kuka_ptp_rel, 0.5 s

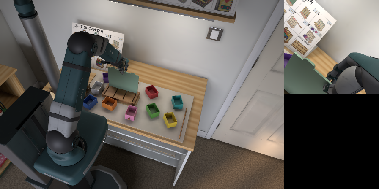R joints -91 38 103 0 4, 32 609 206, -4 3 -100, 3 100 3, 0, tips 15 37 123, 22 52 125, 5 53 124. Torso joints 758. Base. Camera 439 -256 1108, -20 62 -76, 94 34 3

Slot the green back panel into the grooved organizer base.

PTP_REL {A1 -0.67, A2 0.42, A3 0.08, A4 -0.52, A5 0.53}
GRIP(0.0)
